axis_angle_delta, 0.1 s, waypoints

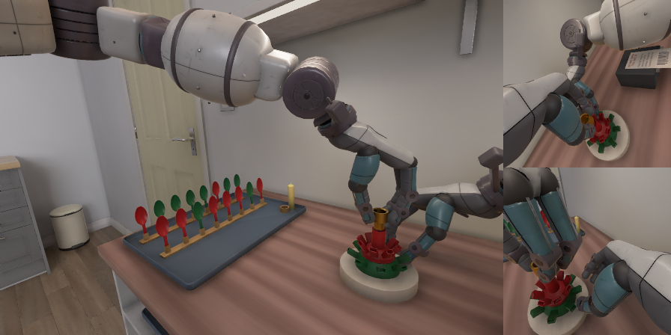R 856 -45 43, -44 38 -82, 66 75 -1, 40, tips 22 28 153, 34 88 154, 9 89 154. L 790 -25 131, 0 1 -100, -74 67 1, 17, tips 21 -39 152, 33 -76 154, 8 -77 153. Base. Camera 348 -147 323, 70 68 -23, 68 -73 -7

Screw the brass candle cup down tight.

right position: 0.0 0.0 -1.0; rotation: 0.87 -0.35 0.34 0.6; gripper: 4.3; thumb: -1.0 -0.3 0.0; index: 0.0 0.0 0.0; middle: 0.0 0.0 0.0
left position: 0.3 -0.1 -0.1; rotation: -0.07 0.03 -1.00 8.1; gripper: 0.2; thumb: 0.2 -2.3 -0.7; index: -0.1 1.0 -0.3; middle: 0.0 0.9 -0.3
base: 0.0 0.0 0.0
